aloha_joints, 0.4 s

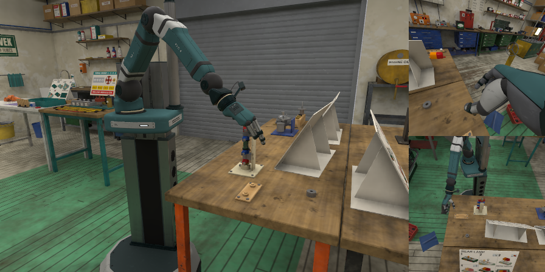R joints -61 33 103 -3 46, 342 588 236, -24 47 -85, 90 44 -1, 27, tips 15 18 125, 15 76 126, 6 43 74. Torso joints 686. Base. Camera 1188 609 471, -94 -22 -26, -22 97 -2
[-1.071, 0.572, 1.797, -0.046, 0.800, 0.28, 0.015, 0.018, 0.125, 0.015, 0.076, 0.126, 0.006, 0.043, 0.074, 0.686, 0.000, 0.000, 0.000]

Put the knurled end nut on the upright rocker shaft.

[-1.148, 0.820, 1.601, -0.103, 0.805, 0.28, 0.015, 0.017, 0.125, 0.015, 0.076, 0.126, 0.006, 0.043, 0.074, 0.686, 0.000, 0.000, 0.000]
